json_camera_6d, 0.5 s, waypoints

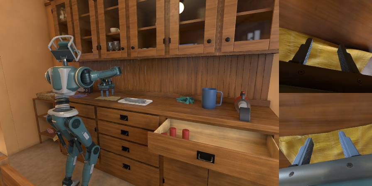R -402 33 1761, 3 98 20, -95 -3 31, 56. L -364 7 1890, 4 98 20, 95 3 -31, 56. Base. Camera 599, -3 -98 -20
{"right": {"position": [-0.402, 0.033, 1.761], "rotation": [-0.310, 0.196, -0.930, -0.950, -0.031, 0.310], "gripper": 0.056}, "left": {"position": [-0.364, 0.007, 1.890], "rotation": [0.311, -0.202, 0.929, 0.950, 0.030, -0.312], "gripper": 0.056}, "base": [0.000, 0.000, 0.000]}

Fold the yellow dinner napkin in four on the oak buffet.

{"right": {"position": [-0.398, 0.059, 1.772], "rotation": [-0.324, 0.196, -0.926, -0.945, -0.035, 0.324], "gripper": 0.056}, "left": {"position": [-0.358, 0.035, 1.886], "rotation": [0.327, -0.195, 0.925, 0.945, 0.038, -0.326], "gripper": 0.056}, "base": [0.000, 0.000, 0.000]}
